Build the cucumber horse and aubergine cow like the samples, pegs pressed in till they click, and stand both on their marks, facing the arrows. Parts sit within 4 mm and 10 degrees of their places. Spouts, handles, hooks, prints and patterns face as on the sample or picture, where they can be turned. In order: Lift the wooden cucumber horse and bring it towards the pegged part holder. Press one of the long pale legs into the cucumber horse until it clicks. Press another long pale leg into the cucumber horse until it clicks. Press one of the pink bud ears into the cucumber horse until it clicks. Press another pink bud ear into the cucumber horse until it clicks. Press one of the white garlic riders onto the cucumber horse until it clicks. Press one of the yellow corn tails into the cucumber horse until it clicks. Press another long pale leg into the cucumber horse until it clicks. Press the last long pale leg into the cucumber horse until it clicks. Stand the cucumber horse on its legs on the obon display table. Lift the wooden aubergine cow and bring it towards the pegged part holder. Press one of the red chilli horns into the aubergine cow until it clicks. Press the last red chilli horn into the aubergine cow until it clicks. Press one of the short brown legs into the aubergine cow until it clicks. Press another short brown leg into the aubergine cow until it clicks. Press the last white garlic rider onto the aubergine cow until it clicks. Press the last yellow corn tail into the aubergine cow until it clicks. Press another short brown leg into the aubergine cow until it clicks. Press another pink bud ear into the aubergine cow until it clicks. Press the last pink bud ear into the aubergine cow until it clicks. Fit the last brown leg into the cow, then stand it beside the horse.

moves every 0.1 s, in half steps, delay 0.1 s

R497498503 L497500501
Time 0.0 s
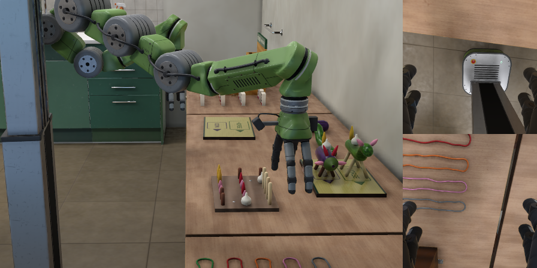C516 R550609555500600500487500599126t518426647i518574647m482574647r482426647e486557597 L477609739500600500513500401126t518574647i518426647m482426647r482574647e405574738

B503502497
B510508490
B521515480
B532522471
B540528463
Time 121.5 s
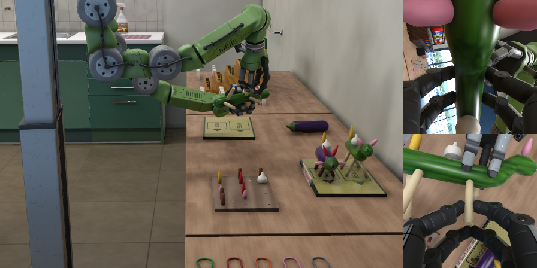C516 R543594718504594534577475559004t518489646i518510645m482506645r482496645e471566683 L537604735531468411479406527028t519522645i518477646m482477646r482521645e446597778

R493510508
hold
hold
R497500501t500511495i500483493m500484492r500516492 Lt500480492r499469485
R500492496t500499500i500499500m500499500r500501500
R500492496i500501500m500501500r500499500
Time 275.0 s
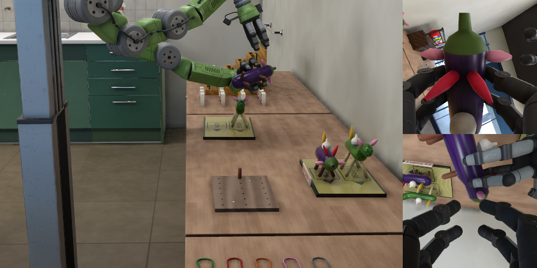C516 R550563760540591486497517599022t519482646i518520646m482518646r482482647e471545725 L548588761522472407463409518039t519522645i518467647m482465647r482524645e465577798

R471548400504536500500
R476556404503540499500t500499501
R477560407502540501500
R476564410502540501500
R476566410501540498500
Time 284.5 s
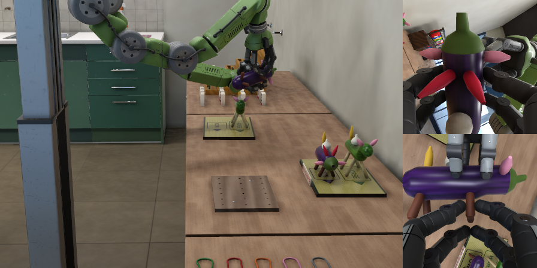C516 R551582747513594533588474539010t518488646i518514646m482508646r482493646e482565705 L548588761523472407463409518039t519520644i518465648m482463648r482522643e465577798

R497488486t500489500i500510500m500511500r500487500 Li499538487m499540487r499470485
R501476470t500492500i500508500m500510500 Li499538487m499540487r499470485
R501468444t500496500i500503501m500507501 Li499538488m499540487r499470486
R495472422i500499501r500496501 L494498498t500481492i499538487m499539487r499470485
R486490406 L480498501503500499500i499538487m499539487r499470485
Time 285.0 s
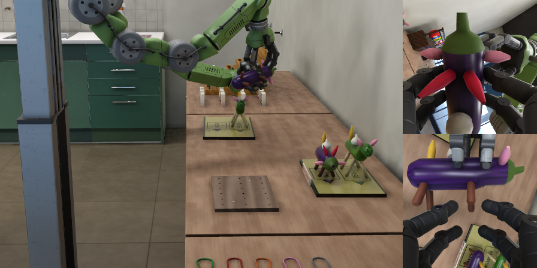C516 R552577739513594533588474539028t518479646i518522647m482519646r482481646e482562700 L548588761522472407463409518039t519520644i518466648m482464648r482522643e465577798

R479514403i500499500m500501500r500499500 L463502507508498497500i499538487m499539487r499470485
R474530405 L443510522522494489500i498537487m498539487r499470485
R474534416 L432516540538492481500i498538487m498539487r499470485
R478530437 L437518550549492475500i498538487m498539487r499470485
R484520459 L446520554555494470500i498538488m498539487r499470486
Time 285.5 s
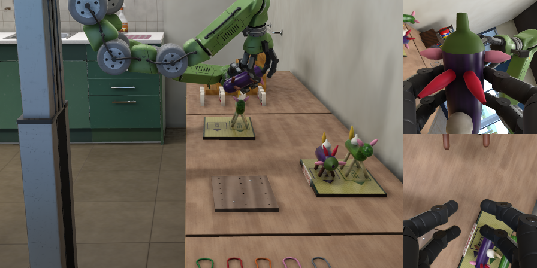C516 R547583716514593533588473539026t518479646i518521647m482521646r482479646e473567688 L536592767525489404454411498039t519520644i518466648m482464648r482523643e449581798

R493512480 L453522552560496470500i498538488m498539487r499470486
L457524554561500471500i498538487m498539487r499470485
R498500499 L459524554561504473500i498537487m498539487r499470485
L460526555560508475500i498537487m498539487r498470486
L460526555562512475500i498537487m498539487r498470486
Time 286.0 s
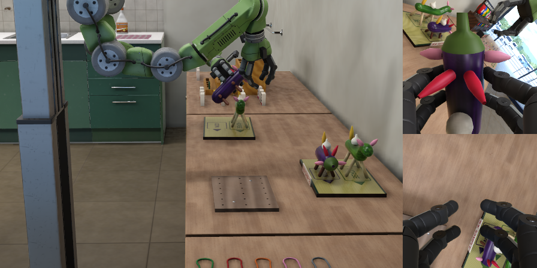C516 R546585712513594533588474539026t518479646i518521647m482521646r482479646e472567687 L525599781530533410434439456039t519520644i518466648m482464648r482523643e439581798

L463526554561516477500i498537487m498539487r498470486
L465526555560520479500i498537487m498539487r498470486
L467530556561524482500i498537487m498539487r498470486
L469530555562526484500i498537487m498539487r498470486
L471532555561528488500i498537487m498539487r498470486
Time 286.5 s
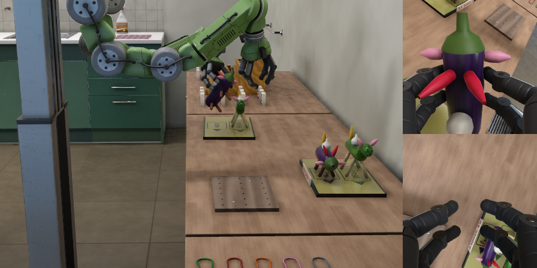C516 R546585712513594533588474539026t518479646i518521647m482521646r482479646e472567687 L516608797527571435418482446039t519520644i518466648m482464648r482523643e435582796

L473532556560530490500i498537487m498539487r498470486
L476534555559532493500i498537487m498539487r498470486
L478534554559534498500i498537487m498539487r498470486e500516489
Re502498501 L482536555558536502500i498537487m498539487r498470486e501518487
Re484468498 L486540555557536504500i498537487m498539487r498470486e506530490
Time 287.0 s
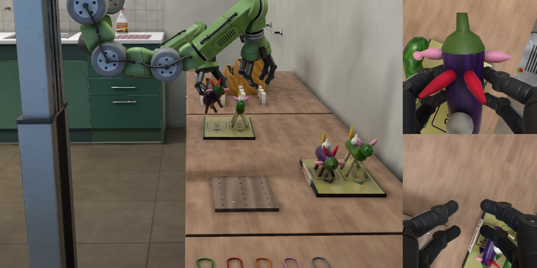C516 R546585712513594533588474539026t518479646i518521647m482521646r482479646e472567687 L509618813519594473405511470039t519520644i518466648m482464648r482523643e434586793

L493544555555536507500i498537487m498539487r498470486
L508550555548532509500i498537487m498539487r498470486
L520556551536524508500i498537487m498539487r498470486
L523550533521514506500i498537487m498539487r498470486
L518536514t500481492i498537487m498539487r498470486
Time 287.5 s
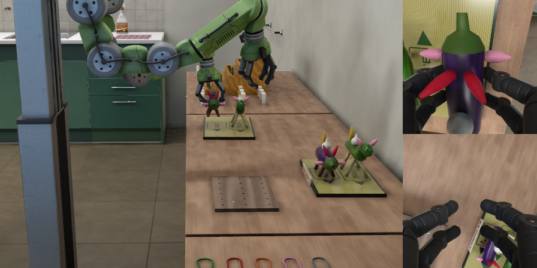C516 R546585712513594533588474539026t518479646i518521647m482521646r482479646e470563687 L511632828510599508401510501039t519521644i518466648m482464648r482523643e438594793

L508518501i498537487m498539487r498470486
Li498537487m498539487r498470486
Li498537487m498539487r498470486
Li498537487m498539487r498470486
Li498537487m498539487r498470486
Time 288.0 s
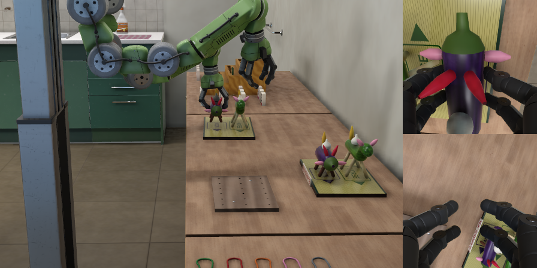C516 R546585712513594533588474539026t518479646i518521647m482521646r482479646e470563687 L512635829509599510400509502039t519521644i518466648m482464648r482523643e439595793

Li498537487m498539487r498470486
L500498500i498537487m498539487r498470486
L501498498i498537487m498539487r498470486
L499498497501500498500i498537487m498539487r498470486
Li498537487m498539487r498470486
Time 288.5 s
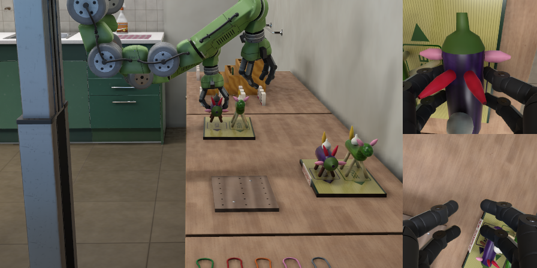C516 R546585712513594533588474539026t518479646i518521647m482521646r482479646e470563687 L513636829509599510400509503039t519521644i518466648m482464648r482523643e439595793

Li498537487m498539487r498470486
Li498537487m498539487r498470486
L500502500i498537487m498539487r498470486
L504512501500502500500i498537487m498539487r498470486
L503518503498502499500i498537487m498539487r498470486
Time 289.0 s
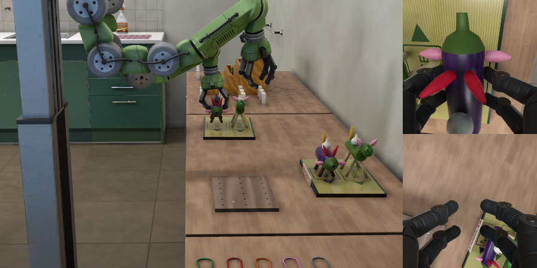C516 R546585712513594533588474539026t518479646i518521647m482521646r482479646e470563687 L513637829510599510401510503039t519521644i518466648m482464648r482523643e439595793

L499518502i498537487m498539487r498470486
L498514499i498537487m498539487r498470486
L497510497500500500500i498537487m498539487r498470486
L497506497i498537487m498539487r498470486
Li498537487m498539487r498470486
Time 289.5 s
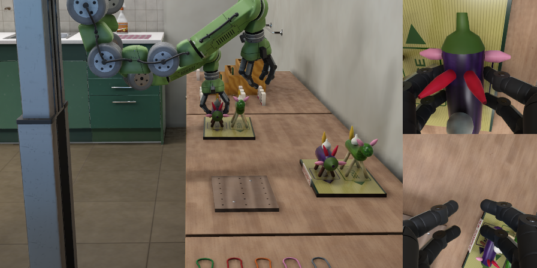C516 R546585712513594533588474539026t518479646i518521647m482521646r482479646e470563687 L513641829510599509401510503039t519521644i518466648m482464648r482523643e438596793

Li498537487m498539487r498470486
Li497537487m497539487r498470486
Li497537487m497539487r498470486
Lt500515500i500486500m500486500r500509500
hold
Lt500516500r500509500
L498500499t500508501i500489499m500487499r500511501
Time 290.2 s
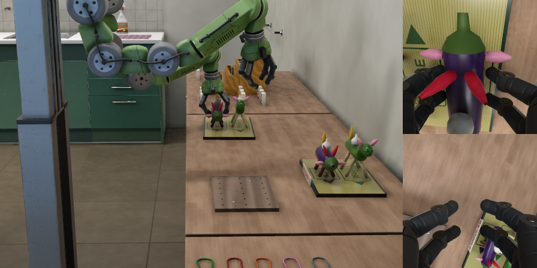C516 R546585712513594533588474539026t518479646i518521647m482521646r482479646e470563687 L513641829510599509401510503060t519533644i518456648m482455648r482529643e438596793

Lt500501502i500497499m500495499r500509502
Li500500499m500499499r500505502
hold
Lt499499501r500500501
hold
Lt500500501
Lr500499501
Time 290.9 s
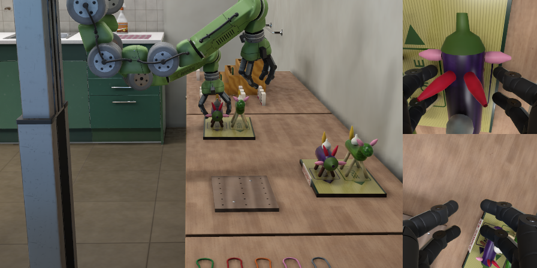C516 R546585712513594533588474539026t518479646i518521647m482521646r482479646e470563687 L513641829510599509401510503067t519536647i518452647m482449647r482538647e438596793

hold
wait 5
L494480498
L493456495
L490428494
L487408490
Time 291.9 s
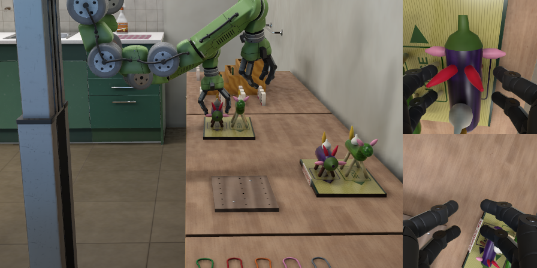C516 R546585712513594533588474539026t518479646i518521647m482521646r482479646e470563687 L512633828510599509401510503067t519536647i518452647m482449647r482538647e439594793

L473400491
L463404496
L461426500
L470450501
L482476501
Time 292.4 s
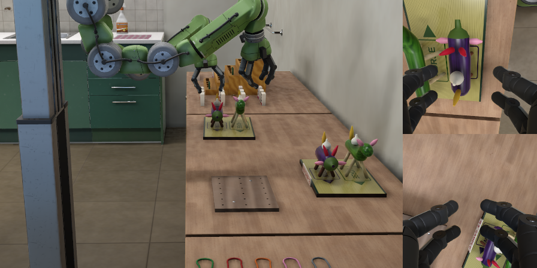C516 R546585712513594533588474539026t518479646i518521647m482521646r482479646e470563687 L505612827511599509401510503067t519536647i518452647m482449647r482537647e436585792

hold
L498500499
hold
hold
hold
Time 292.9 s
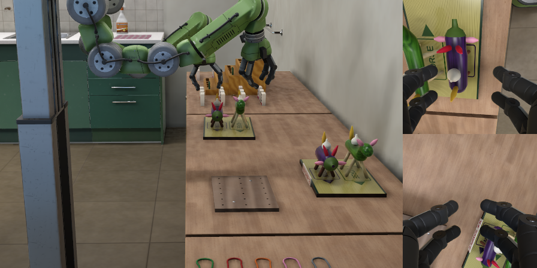C516 R546585712513594533588474539026t518479646i518521647m482521646r482479646e470563687 L504612828510599509401510503067t519536647i518452647m482449647r482537647e436584793

hold
hold
hold
hold
hold
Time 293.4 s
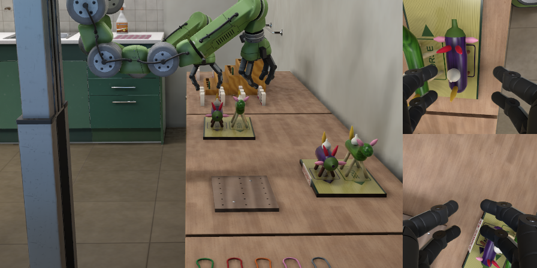C516 R546585712513594533588474539026t518479646i518521647m482521646r482479646e470563687 L504612828510599509401510503067t519536647i518452647m482449647r482537647e436584793

hold
hold
hold
hold
hold
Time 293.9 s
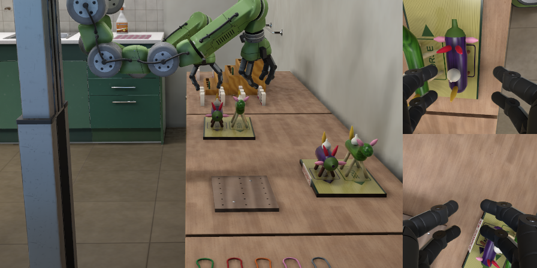C516 R546585712513594533588474539026t518479646i518521647m482521646r482479646e470563687 L504611828510599509401510503067t519536647i518452647m482449647r482537647e436584793

done
